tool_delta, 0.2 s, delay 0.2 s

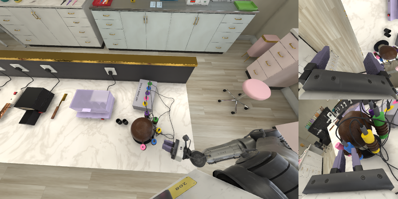R 93 639 19, -91 19 38, 42 46 78, 20. L -484 341 -142, 0 100 0, 63 0 78, 94. Base. Head -26 64. Camera 821, 0 90 44, 100 0 0

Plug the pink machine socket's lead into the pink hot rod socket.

R468515489468478551500 L500500500 B500500500
